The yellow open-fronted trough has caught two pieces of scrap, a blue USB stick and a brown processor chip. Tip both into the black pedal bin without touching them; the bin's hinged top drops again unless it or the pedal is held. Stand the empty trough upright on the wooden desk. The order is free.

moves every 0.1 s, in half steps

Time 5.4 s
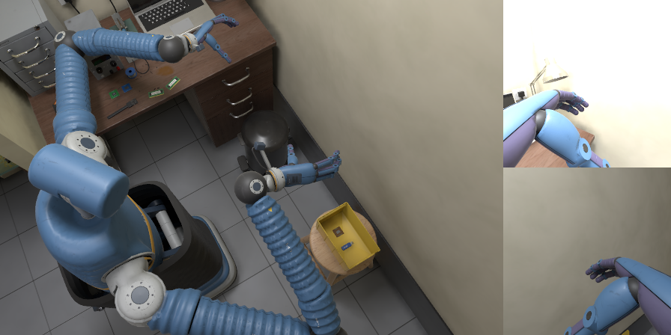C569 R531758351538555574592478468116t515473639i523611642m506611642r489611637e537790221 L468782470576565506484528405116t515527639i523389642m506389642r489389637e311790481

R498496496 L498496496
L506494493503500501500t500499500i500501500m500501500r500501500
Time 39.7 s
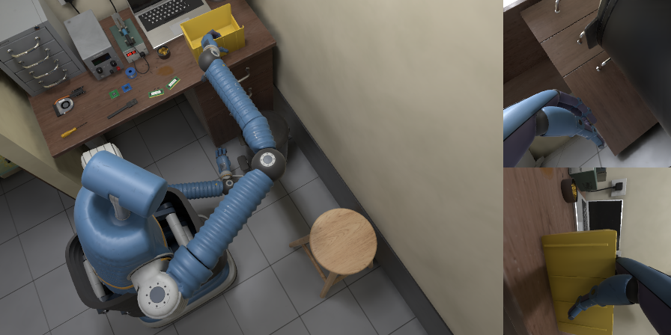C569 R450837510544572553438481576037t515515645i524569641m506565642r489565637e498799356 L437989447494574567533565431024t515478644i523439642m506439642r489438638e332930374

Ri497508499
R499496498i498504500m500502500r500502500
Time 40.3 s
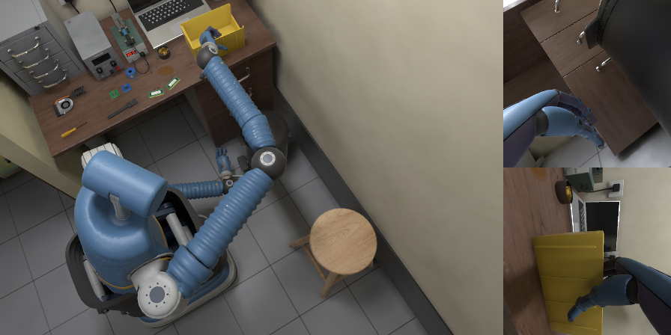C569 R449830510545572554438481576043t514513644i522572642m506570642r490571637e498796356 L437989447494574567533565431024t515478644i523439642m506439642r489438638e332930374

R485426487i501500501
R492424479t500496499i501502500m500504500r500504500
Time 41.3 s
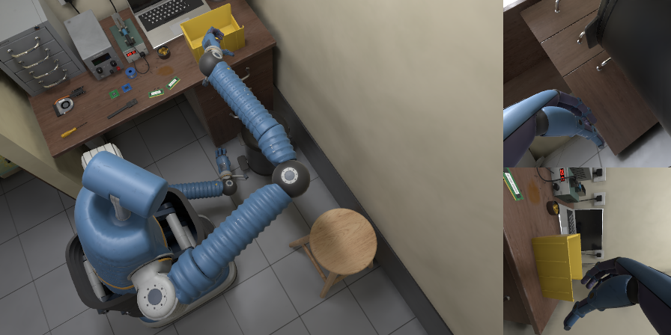C569 R459807485545571554438481576065t515501643i523581642m506582642r490583637e515778336 L437989447494574567533565431024t515478644i523439642m506439642r489438638e331930374

Ri500503500 L500496500
hold
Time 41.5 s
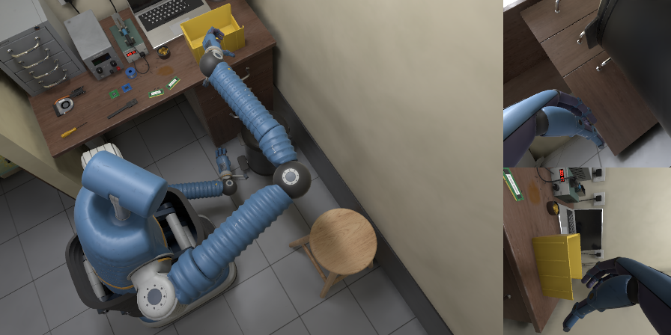C569 R459806484545571554438481576067t515500643i523583642m506583642r490584637e516777335 L437989447494574567533565431024t515478644i523439642m506439642r489438638e332930374

hold
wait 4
R496496497
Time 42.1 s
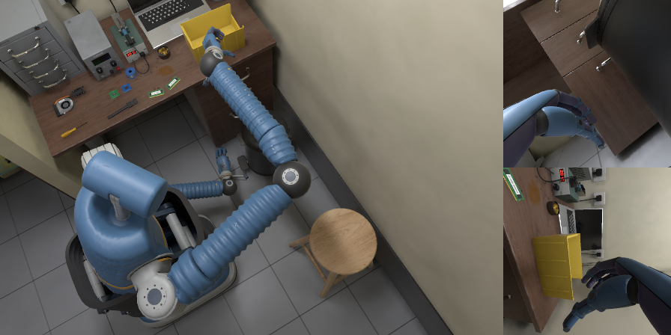C569 R459806484545571554438482576068t515500643i523583642m506583642r490584637e516777335 L437989447494574567533565431024t515478644i523439642m506439642r489438638e331930374

hold
hold
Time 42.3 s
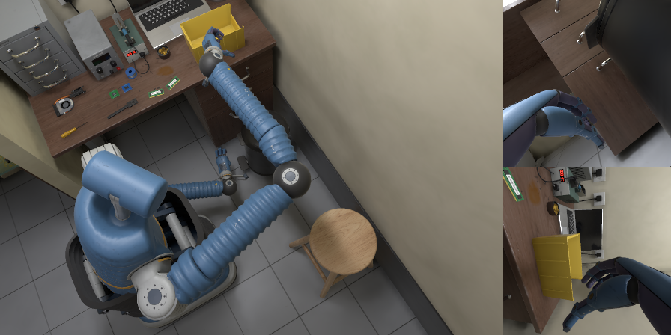C569 R459806484545571554438482576068t515500643i523583642m506583642r490584637e516777335 L437989447494574567533565431024t515478644i523439642m506439642r489438638e331930374

hold
hold
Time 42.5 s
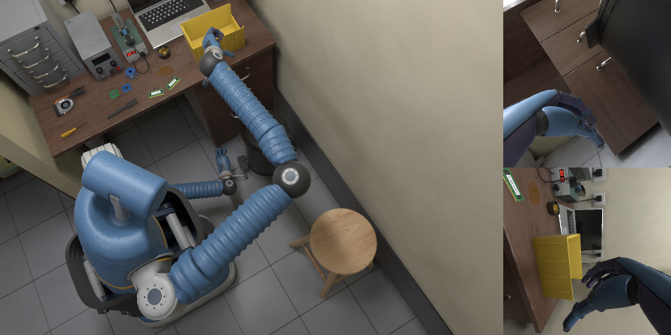C569 R459806484545571554438482576068t515500643i523583642m506583642r490584637e516777335 L437989447494574567533565431024t515478644i523439642m506439642r489438638e331930374

hold
hold
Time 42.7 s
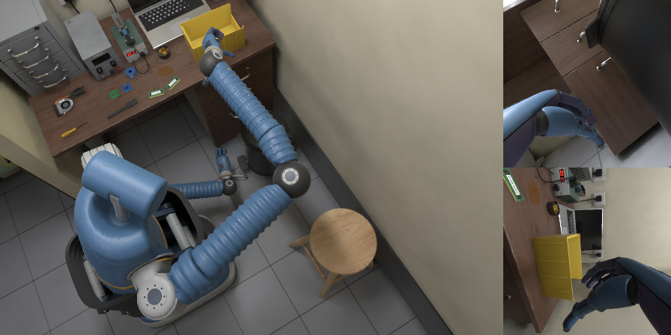C569 R459806484545571554438482576068t515500643i523583642m506583642r490584637e516777335 L437989447494574567533565431024t515478644i523439642m506439642r489438638e331930374

hold
hold
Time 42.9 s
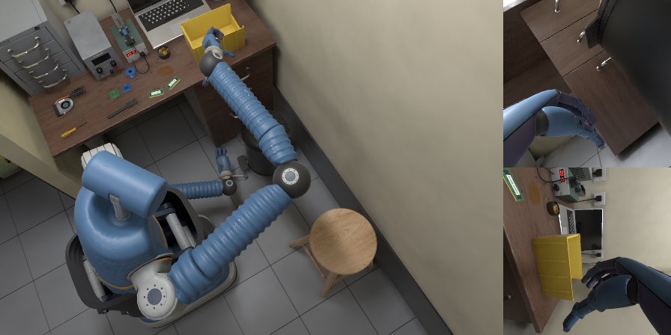C569 R459806484545571554438482576068t515500643i523583642m506583642r490584637e516777335 L437989447494574567533565431024t515478644i523439642m506439642r489438638e331930374

done
